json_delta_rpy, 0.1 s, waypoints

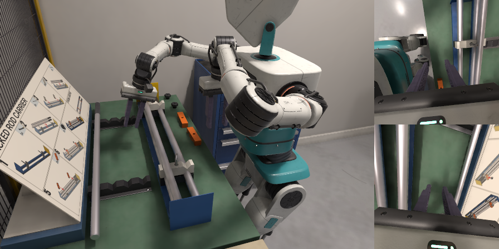R 552 -108 133, 29 1 -96, 96 6 29, 32. L 265 95 221, 0 0 -100, 100 8 0, 48. Base. Camera 544 814 670, -20 -83 -51, -97 23 2

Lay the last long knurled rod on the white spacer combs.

{"right": {"position": {"x": 76.3, "y": 6.1, "z": -25.2}, "rotation": {"roll": 0.3, "pitch": -6.2, "yaw": -0.1}}, "left": {"position": {"x": 0.0, "y": -0.1, "z": 0.1}, "rotation": {"roll": 0.2, "pitch": 0.2, "yaw": 0.6}}, "base": {"forward": 0.1, "left": -0.2, "turn_left": 0.0}}
